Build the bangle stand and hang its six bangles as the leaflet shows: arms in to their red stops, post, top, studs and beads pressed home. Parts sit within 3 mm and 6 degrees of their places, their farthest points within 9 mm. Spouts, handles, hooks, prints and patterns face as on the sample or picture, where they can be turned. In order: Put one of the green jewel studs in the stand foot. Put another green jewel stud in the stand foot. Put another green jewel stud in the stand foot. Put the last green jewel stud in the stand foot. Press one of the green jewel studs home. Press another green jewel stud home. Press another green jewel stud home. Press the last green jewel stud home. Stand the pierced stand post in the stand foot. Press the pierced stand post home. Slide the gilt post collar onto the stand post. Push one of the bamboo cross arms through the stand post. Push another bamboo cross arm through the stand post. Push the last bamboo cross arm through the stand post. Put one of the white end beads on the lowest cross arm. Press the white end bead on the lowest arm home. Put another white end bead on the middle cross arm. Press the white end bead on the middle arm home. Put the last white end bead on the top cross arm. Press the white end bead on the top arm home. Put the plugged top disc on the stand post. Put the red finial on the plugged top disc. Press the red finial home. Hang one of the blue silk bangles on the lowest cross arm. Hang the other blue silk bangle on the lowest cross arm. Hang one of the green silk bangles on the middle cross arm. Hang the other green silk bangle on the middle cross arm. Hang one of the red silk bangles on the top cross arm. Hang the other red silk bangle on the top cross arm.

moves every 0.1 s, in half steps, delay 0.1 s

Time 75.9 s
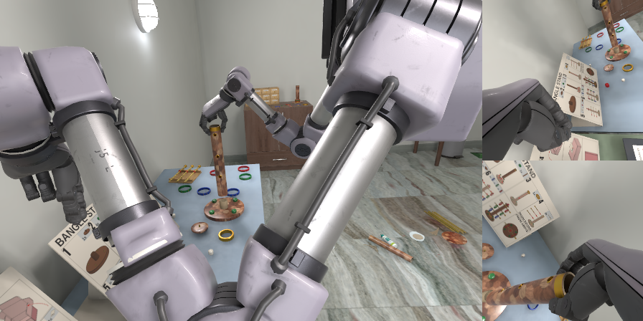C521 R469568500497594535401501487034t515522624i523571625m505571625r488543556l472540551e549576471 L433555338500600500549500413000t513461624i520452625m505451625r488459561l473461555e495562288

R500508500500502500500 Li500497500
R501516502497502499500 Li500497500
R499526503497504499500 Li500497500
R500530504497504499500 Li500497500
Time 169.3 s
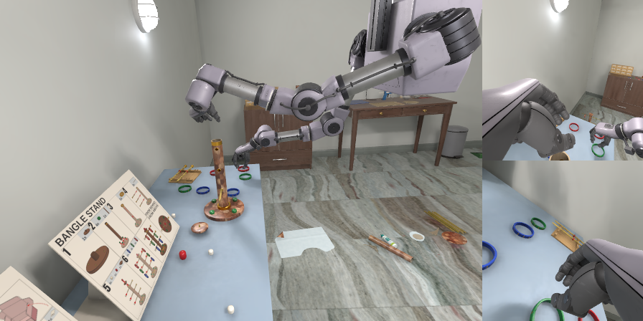C521 R487638576484599504404483521020t514530624i522564626m505564625r489540566l473537559e595582550 L469555501538572559569520431023t515472625i522434625m505434626r489460566l473462560e546537445

R497500499
R496500500 L498500501
R496500500
R497500499
hold
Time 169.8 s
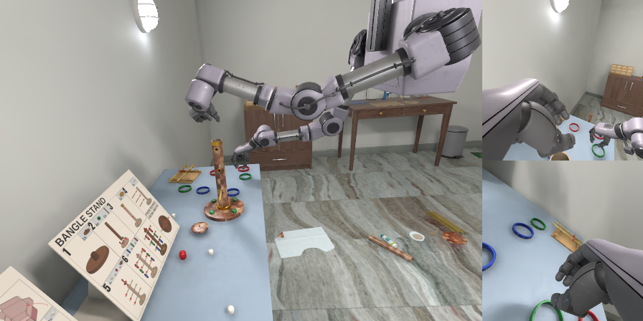C521 R486638576484599504404483521020t514530624i522564626m505564625r489540566l473537559e595582549 L469555501538572559569520431023t515472625i522434625m505434626r489460566l473462560e545536445

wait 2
B504498500
B512494500
B522489500
L496496502 B532484500
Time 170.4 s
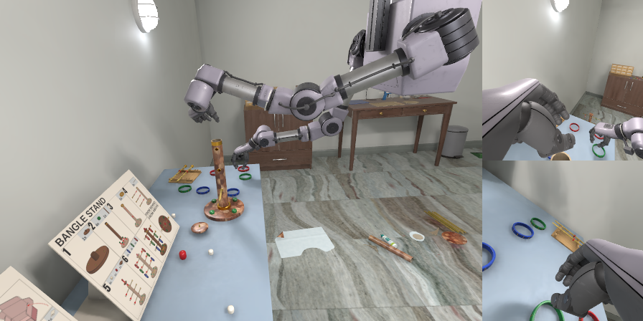C521 R483639577484599504404483521020t514530624i522564626m505564625r489540566l473537559e590582552 L466555502538572559569520431023t515472625i522434625m505434626r489460566l473462560e541537447

B541479500
B548476500
B553474500
B557472500
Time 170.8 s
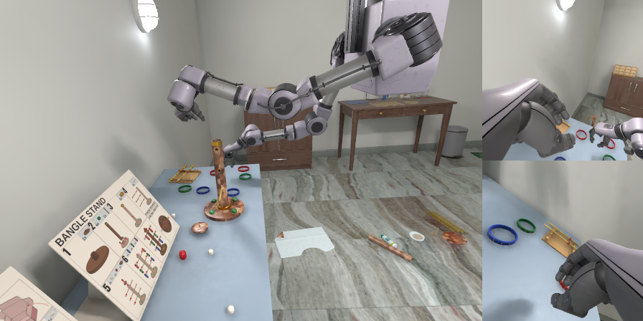C521 R465638587484599504404483521020t514530624i522564626m505564625r489540566l473537559e570582562 L447555512538572559569520431023t515472625i522434625m505434626r489460566l473462560e521537457

B560470500
B559470500
L500500500 B557471500
B555472500
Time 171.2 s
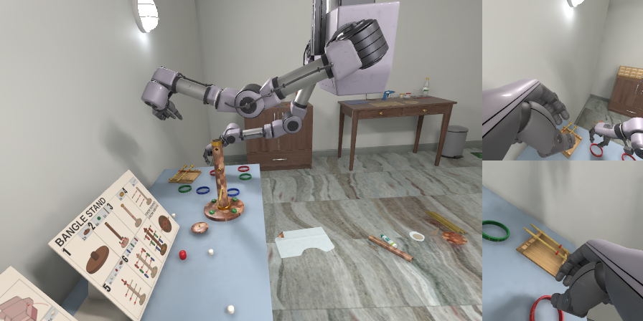C521 R439638600484599504404483521020t514530624i522564626m505564625r489540566l473537559e545582575 L422555525538572559569520431023t515472625i522434625m505434626r489460566l473462560e496537471

B550475500
B543478500
B537482500
B528486500
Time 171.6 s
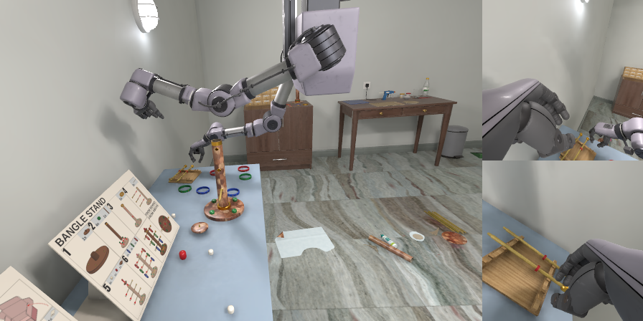C521 R418638611484599504404483521020t514530624i522564626m505564625r489540566l473537559e525582585 L401555536538572559569520431023t515472625i522434625m505434626r489460566l473462560e476536481

B518491500
B508496500
hold
hold
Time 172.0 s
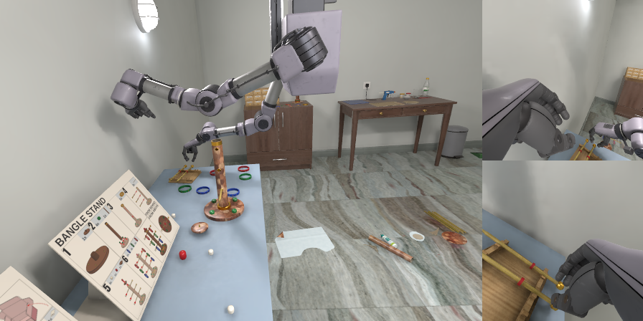C521 R411638615484599504404483521020t514530624i522564626m505564625r489540566l473537559e520582588 L394555539538572559569520431023t515472625i522434625m505434626r489460566l473462560e471536483

hold
hold
hold
hold
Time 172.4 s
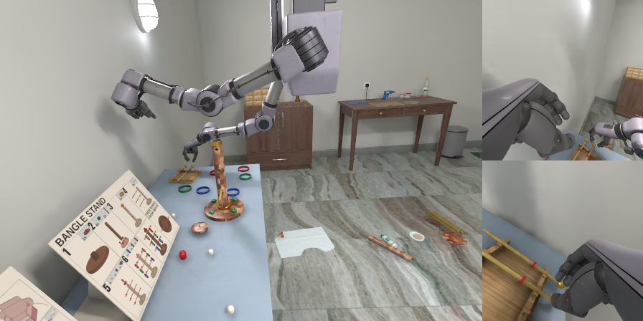C521 R412638614484599504404483521020t514530624i522564626m505564625r489540566l473537559e521582588 L394555539538572559569520431023t515472625i522434625m505434626r489460566l473462560e471536483

R500506500
R498514501
R494526500
R494536500
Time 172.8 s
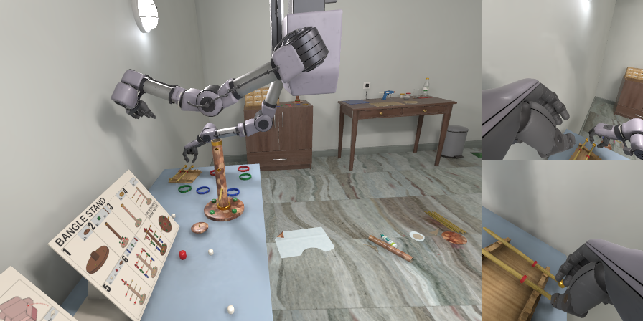C521 R411641615484599504404483521020t514530624i522564626m505564625r489540566l473537559e519581587 L394555539538572559569520431023t515472625i522434625m505434626r489460566l473462560e471536483

R494536500499500503500
R494532500
R496526502
R496520502
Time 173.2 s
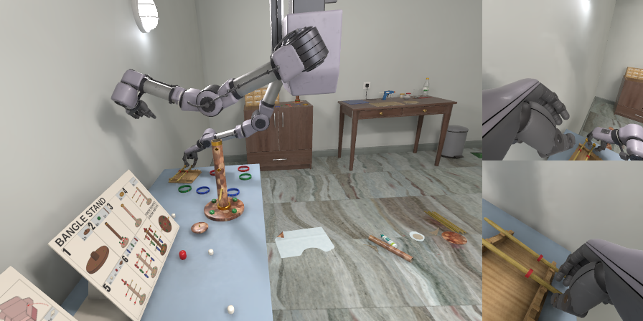C521 R410648615483598504404482521020t514530624i522564626m505564625r489540566l473537559e515580587 L394555539538572559569520431023t515472625i522434625m505434626r489460566l473462560e471536483

R498514501
R498510501
hold
hold
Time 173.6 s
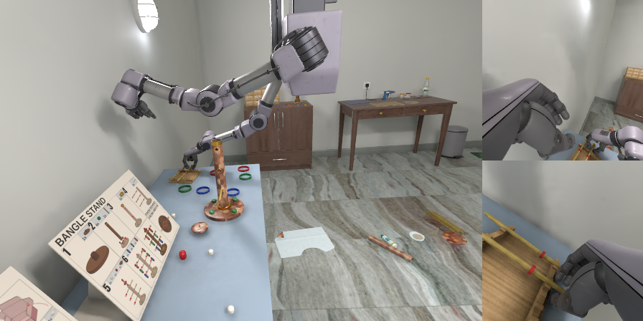C521 R410651615483598504404482521020t514530624i522564626m505564625r489540566l473537559e514579586 L394555539538572559569520431023t515472625i522434625m505434626r489460566l473462560e471536483

hold
Rt501504500i500495500m500498501
Rt501506500i499494500m500496501
Ri499494500m500496500
Rt500505500i499493500m500494500
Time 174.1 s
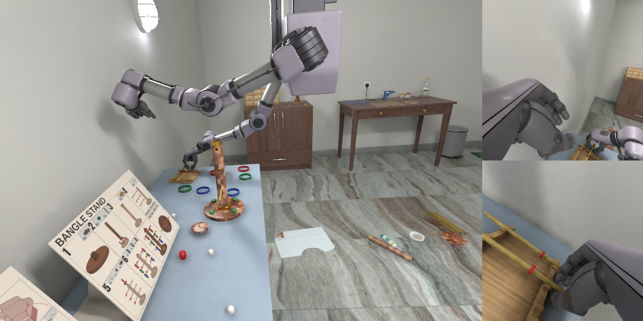C521 R410650615483598504404482521012t515534625i522559626m505562626r489540566l473537559e514579586 L394555539538572559569520431023t515472625i522434625m505434626r489460566l473462560e471536483

Rt500505500i499493500m500494500
Rt500505500i499493499m500495500
Rt500500499i500498499m500494500
Rt500505498i500494498m500498499
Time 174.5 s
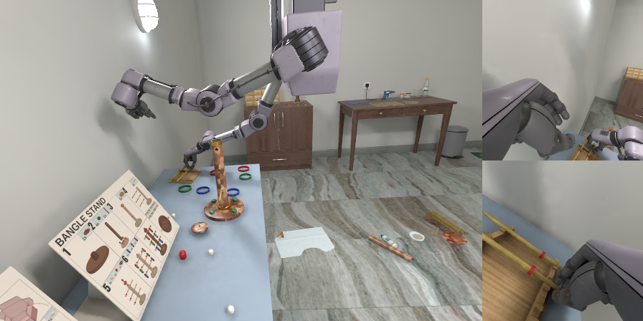C521 R409650615483598504404482521005t515536625i521555627m505556626r489540566l473537559e514579586 L394555539538572559569520431023t515472625i522434625m505434626r489460566l473462560e471536483

Rt501512496i499492497m500496497r500500498l500500499
Rt502519494i499490497m500495497r500500497l500500497
Rt502520493i499489496m500494496
Rr500500497
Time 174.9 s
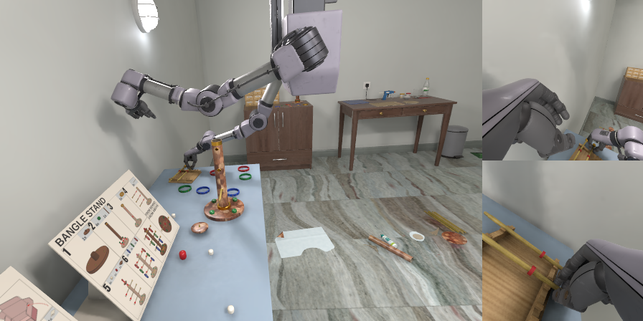C521 R410650615483598504404482521003t515537625i521554626m505555625r489540564l473537557e514579586 L394555539538572559569520431023t515472625i522434625m505434626r489460566l473462560e471536483

Rt503518494m500493497r500500497l500500498
Rm500493497l500500498
Rr500500497l500500498
Rl500501498
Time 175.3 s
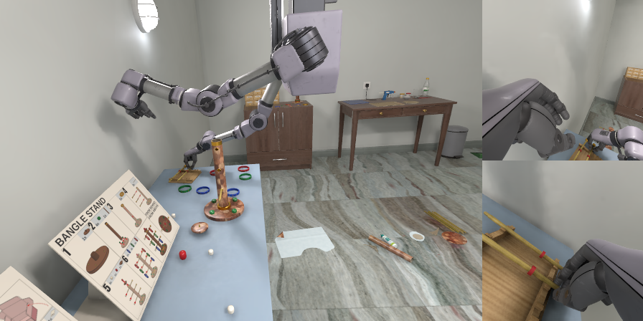C521 R410650615483598504404482521003t515537625i521554626m505555625r489540560l473537554e514579586 L394555539538572559569520431023t515472625i522434625m505434626r489460566l473462560e471536483

hold
R502500499r500501498l500501498
hold
hold
Rr500501499l500501499
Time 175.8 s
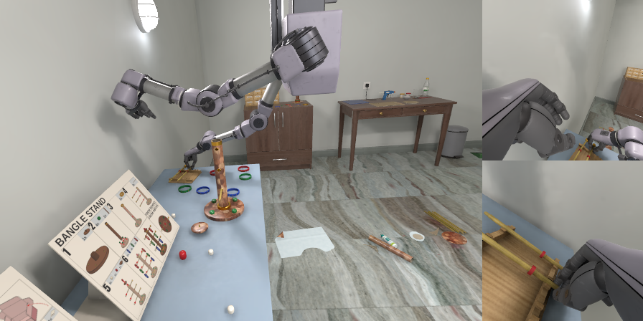C521 R410650615483598504404482521003t515537625i521554626m505555625r488542557l472539551e514580586 L394555539538572559569520431023t515472625i522434625m505434626r489460566l473462560e471536483

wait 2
R500496500r500501499l500501499
R500490500
R500478500
R495468498499500498500
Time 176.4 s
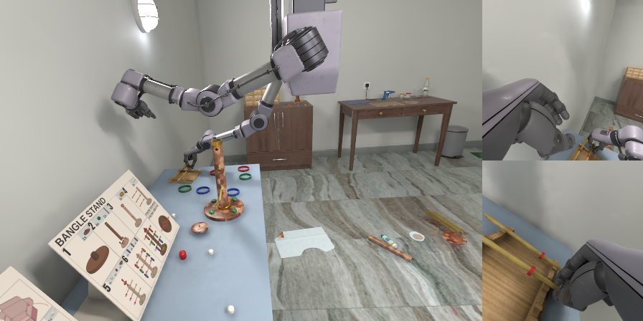C521 R410648615483598504404482521003t515537625i521554626m505555625r488543556l472540550e515580587 L394555539538572559569520431023t515472625i522434625m505434626r489460566l473462560e471536483

R483456492500498496500
R469444483502494495500
R455434476501490493500
R446430471501490491500
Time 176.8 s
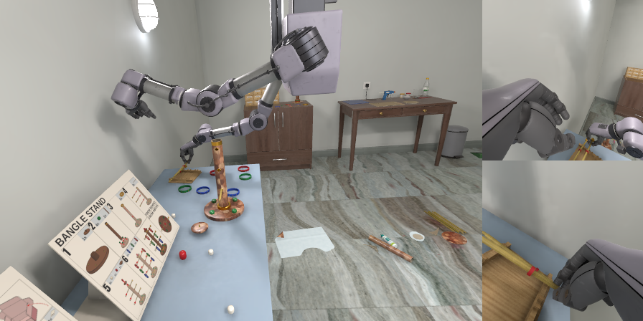C521 R404637611486599504402486517003t515537625i521554626m505555625r488543556l472540550e511578586 L394555539538572559569520431023t515472625i522434625m505434626r489460566l473462560e471536483

R441426468500490489500
R443426468500488489500
R443424468502488490500
R444428470502490490500
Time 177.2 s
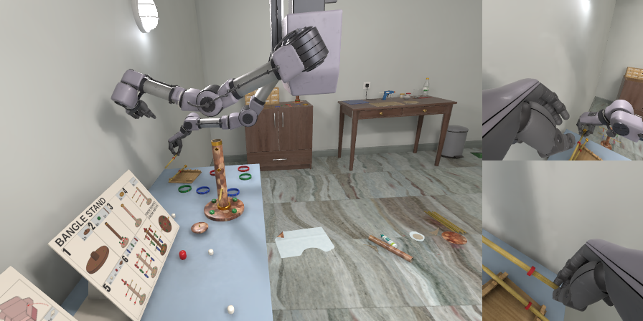C521 R392621605493600504401493509003t515537625i521554626m505555625r488543556l472540550e498571582 L394555539538572559569520431023t515472625i522434625m505434626r489460566l473462560e471536483

R446430469501490491500
R452438475501490491500
R464454481501492493500
R478472490500496496500
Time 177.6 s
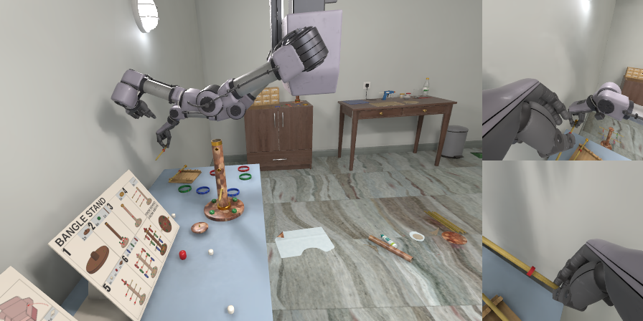C521 R382608599499600505400499502003t515537625i521554626m505555625r488543556l472540550e485560579 L394555539538572559569520431023t515472625i522434625m505434626r489460566l473462560e471537483

R491488495
hold
hold
hold
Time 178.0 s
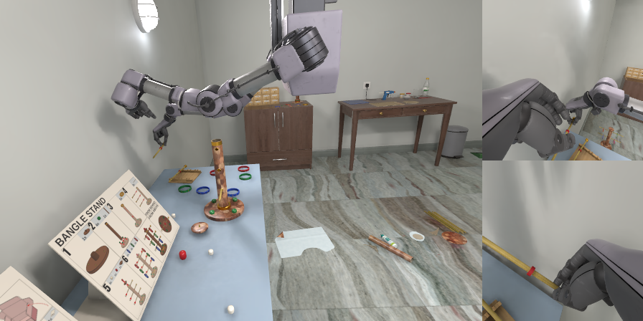C521 R381606598500600504400500501003t515537625i521554626m505555625r488543556l472540550e483558579 L394555539538572559569520431023t515472625i522434625m505434626r489460566l473462560e471536483

B497501500
B491504500
B482508500
R504502498 B473512500
B463516500
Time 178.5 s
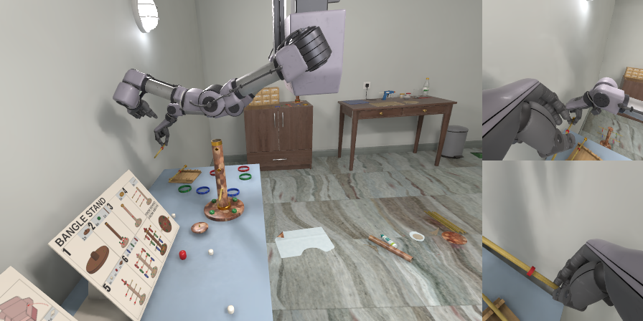C521 R386606596500600504400500501003t515537625i521554626m505555625r488543556l472540550e490558576 L399555537538572559569520431023t515472625i522434625m505434626r489460566l473462560e478536480

B456519500
B450522499
B444525499
B440526500
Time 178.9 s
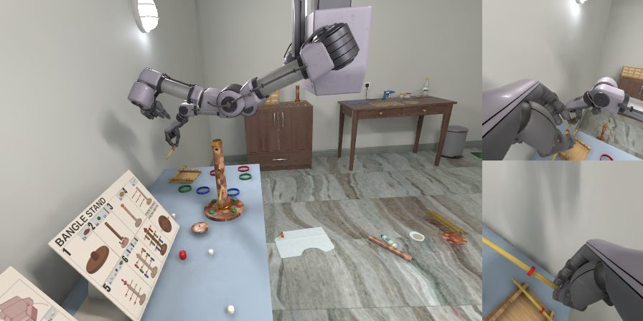C521 R405606588500600504400500501003t515537625i521554626m505555625r488543556l472540550e511558566 L419555528538572559569520431023t515472625i522434625m505434626r489460566l473462560e499536471

B438527500
B438527499
B437528499
B440526500
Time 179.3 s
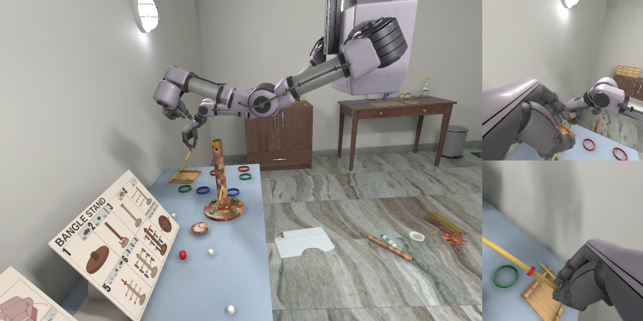C521 R432606576500600504400500502003t515537625i521554626m505555625r488543556l472540550e538558555 L446555516538572558569520431023t515472625i522434625m505434626r489460566l473462560e525536459

B443525500
B448522500
Rt504518493i499488495m500494497 B454520500
B462517500
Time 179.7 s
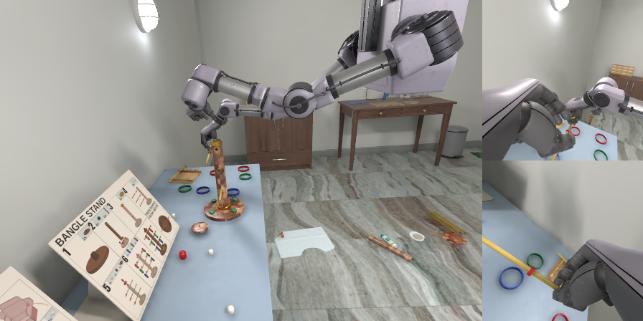C521 R456606565500600504400500502003t515537625i521554626m505555625r488543556l472540550e561558544 L469555505538572558569520431023t515472625i522434625m505434626r489460566l473462560e548536448

B470513499
B480509500
B489505500
hold
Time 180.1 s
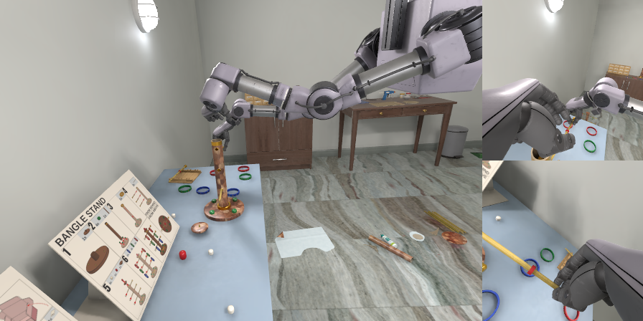C521 R468606560500600504400500502003t515537625i521554626m505555625r488543556l472540550e570558540 L481555500538572559569520431023t515472625i522434625m505434626r489460566l473462560e558537444

hold
hold
hold
hold
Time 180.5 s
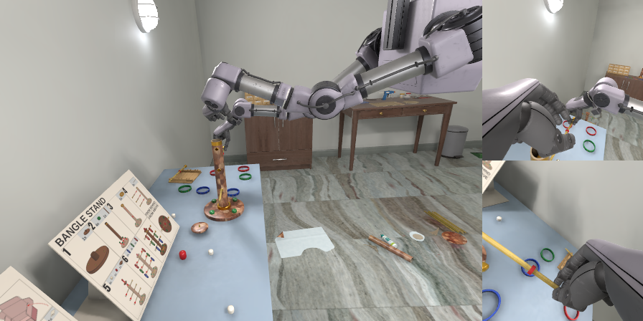C521 R468606560500600504400500502003t515537624i521554626m505555625r488543556l472540550e570558540 L481555500538572558569520430023t515472625i522434625m505434626r489460566l473462560e558536444

L489516500500492500500
L477534501500484500500
L465554500500474500500
L454566500500468500500
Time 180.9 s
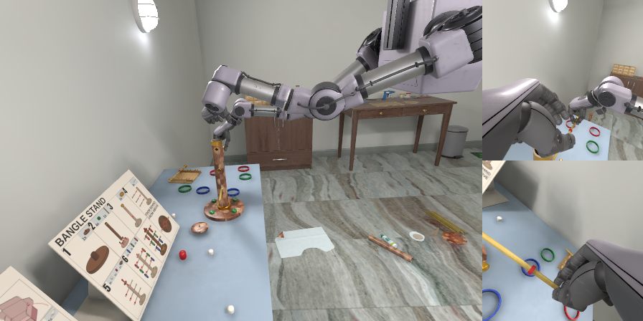C521 R468606560500600504400500502003t515537624i521554626m505555625r488543556l472540550e570558540 L478559500533572561574520436023t515472625i522434625m505434626r489460566l473462560e559538444

L459560500500472500500
L468542501500478500500
L483520501501488502500
hold
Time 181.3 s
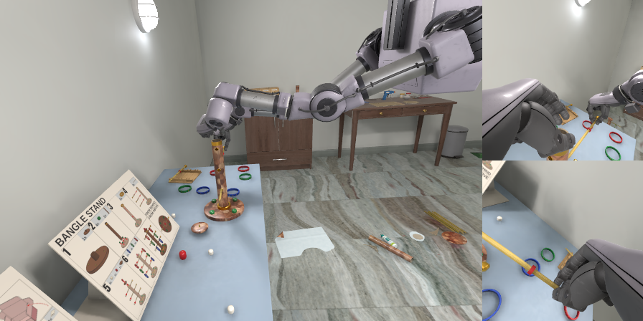C521 R468606560500600504400500502003t515537624i521554626m505555625r488543556l472540550e570558540 L469570501522571567585520451023t515472625i522434625m505434626r489460566l473462560e559538444

L500502500
hold
hold
R499500498 L498502501
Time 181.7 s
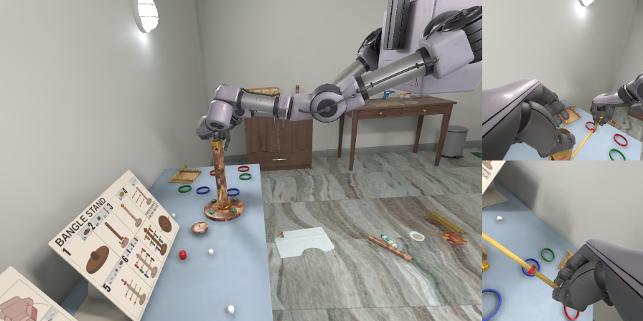C521 R468606560500600504400500502003t515537624i521554626m505555625r488543556l472540550e570558540 L469571501521571567585521451023t515472625i522434625m505434626r489460566l473462560e559539444

R500500494 L498508501
R500498489498498501500 L497512499
R499500487 L500516500
R498500486497498499500 L501516502
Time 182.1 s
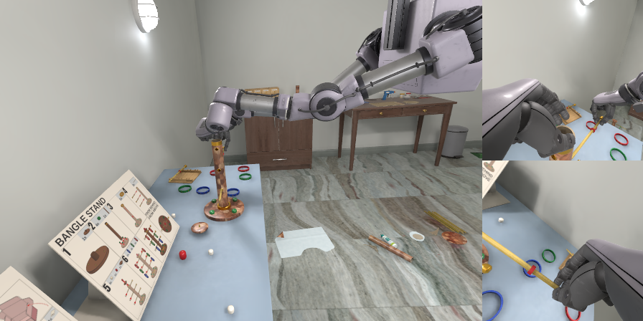C521 R468606558500600504400500501003t515537624i521554626m505555625r488543556l472540550e570558539 L469573501521571567585521451023t515472625i522434625m505434626r489460566l473462560e558538444

R498498486497498499500 L503516501
R499498487498498501500t502518494 L504518500
R501500493498498501500 L508522499
L509526501t498500499
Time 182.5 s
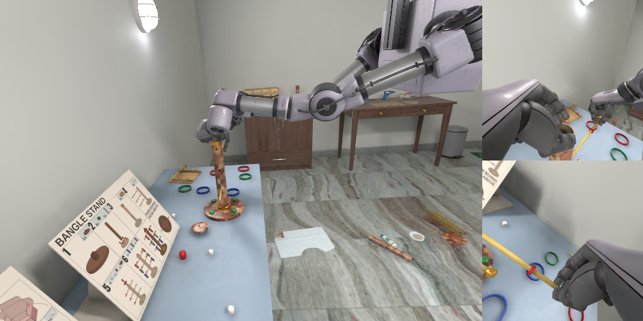C521 R467606555500600502400500499003t515537625i521554626m505555625r488543556l472540550e570558538 L469574501521571567585522451023t516472625i522434625m505435625r489460566l473462560e559538444

L509526501
Lm500499501
R502502499
Lt497500500
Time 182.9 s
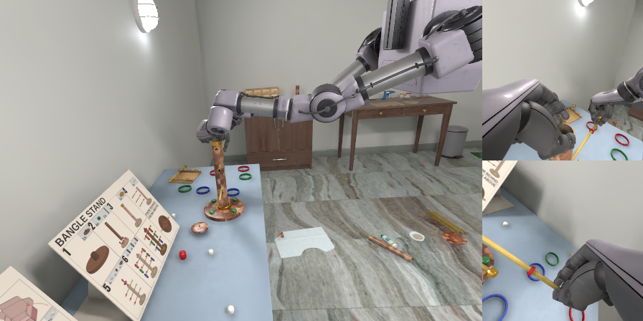C521 R467606555500600502400500499003t515537625i521554626m505555625r488543556l472540550e570558538 L469574501520571568584522451023t517472624i522434625m505434624r489460566l473462560e559539444

L509526501
Lt496500501
Lm500499502
hold
R504500498500502500500 Lt495501500m500499502
hold
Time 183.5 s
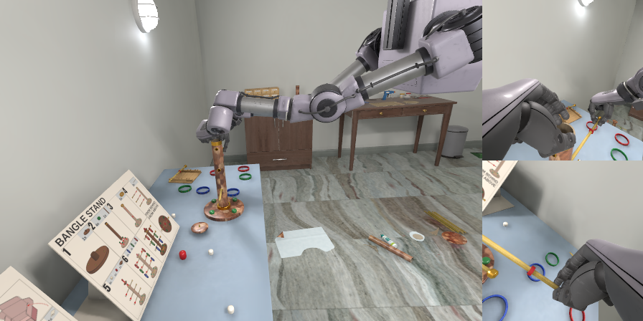C521 R467606555500600502400500500003t515537625i521554626m505555625r488543556l472540550e570558538 L469574501520571567585522451022t517472624i522434625m505434625r489460566l473462560e559539444

R505502496500502500500
R504502494500502500500 Lt494501500m500498502
R502502490 Lt494501500
R502502490
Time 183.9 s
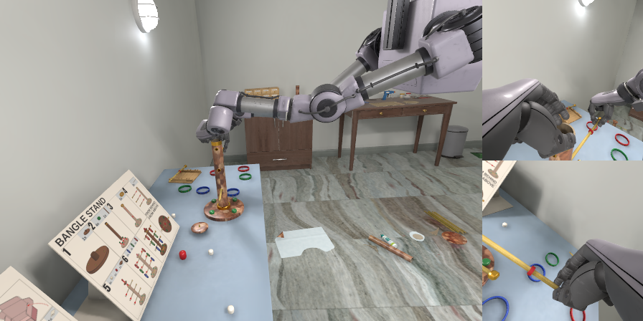C521 R467606554499600502400499501003t515537625i521554626m505555625r488543556l472540550e571559537 L469574501520571568585522452023t516472624i522434625m505435625r489460566l473462560e559539444

R503500492 Lt493502500
R504502494
hold
hold
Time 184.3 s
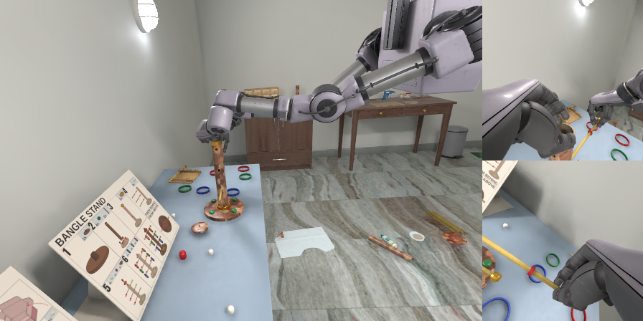C521 R467606553499600502400499501003t515537625i521554626m505555625r488543556l472540550e571559536 L469574501520571568585522452023t516472624i522434625m505435625r489460566l473462560e559539444

Lt492502500
Lm500497502
Rt504521492i499487495m500493497
R503500497t504523490i499485494m500492496 Lm500497503
R503500492 Lt491502500
R503502488499502498500 Lm500496503
R504504483t505523491 L511528500
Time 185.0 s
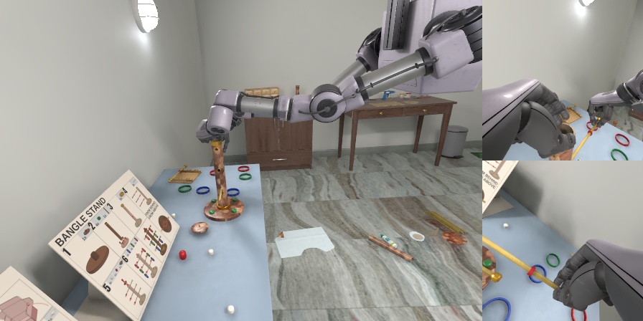C521 R467606552500600502400499501002t514538624i521554626m505555625r488543556l472540550e571559536 L469574501520571568585522452023t516472625i522434625m505435625r489460566l473462560e559539444

R503502481
R503502477
R505502470 Lm500495502
R504502459 Lt490502499
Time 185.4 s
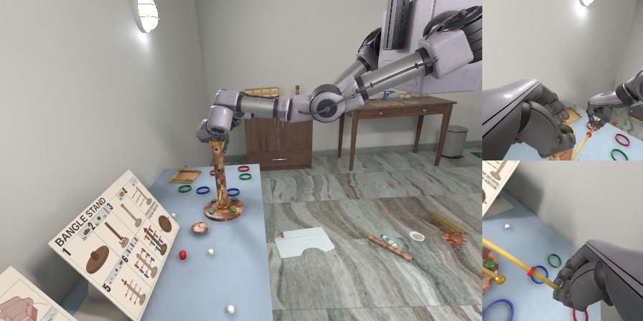C521 R467606549500600502400500502002t514538624i521554626m505555625r488543556l472540550e571559533 L469574501520571568585522452023t516472625i522434625m505435625r489460566l473462560e559539444

R502502449 Lm500494502
R504504442
R504504438 Lt490502500
R503502436
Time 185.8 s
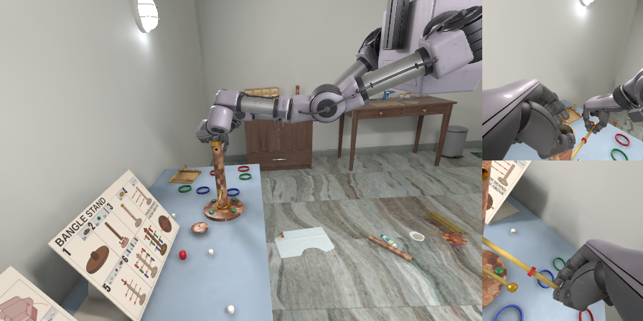C521 R467606539500600502400500502002t515538624i521554626m505555625r488543556l472540550e572560527 L469574501520571567585522452023t516472624i522434625m505435625r489460566l473462560e559539444

R503500440
R502502438
R504502442 Lt489503500
R502502449 Lm500495503
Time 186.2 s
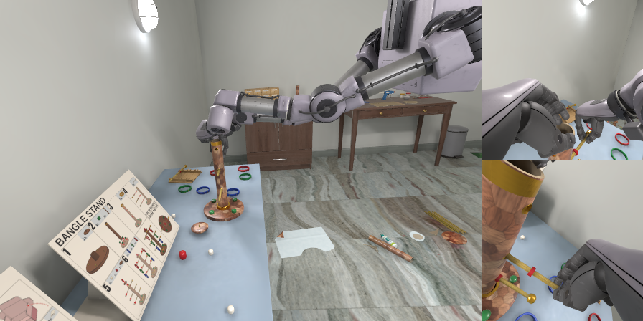C521 R467606528500600502400500502002t514538624i521554626m505555625r488543556l472540550e572559520 L469574501520571567585521452022t516471624i522434625m505434625r489460566l473462560e559539444

R502502458
R501502467
R503500477 Lt489504500
hold
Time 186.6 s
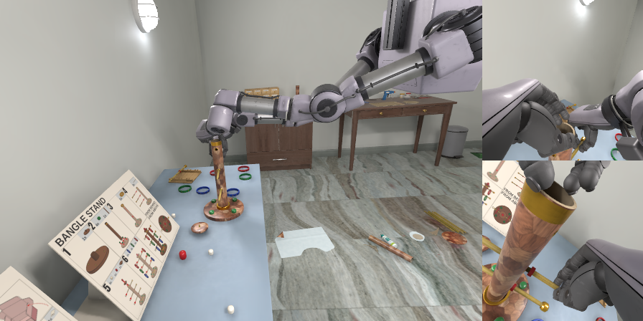C521 R467606521500600502400500502002t514537624i521554626m505555625r488543556l472540550e572558516 L469574501520571567585522452022t516471624i522434625m505434625r489460566l473462560e559539444

R502502490
hold
R503502492 Lt488505499m500494502
Rt507523490
hold
R502500495
